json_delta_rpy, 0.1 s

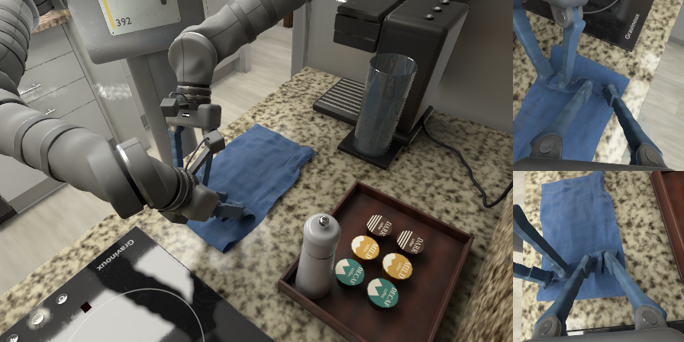R 609 14 35, -27 52 -81, 89 45 0, 26. L 527 -35 36, 44 -32 -84, -72 -68 -12, 26. Camera 987 -74 521, -65 26 -72, 41 91 -4

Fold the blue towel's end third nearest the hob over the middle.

{"right": {"position": {"x": 2.8, "y": -6.7, "z": 3.9}, "rotation": {"roll": 1.2, "pitch": 0.5, "yaw": -0.2}}, "left": {"position": {"x": -0.6, "y": 2.2, "z": 4.2}, "rotation": {"roll": 1.2, "pitch": 1.6, "yaw": -1.2}}}
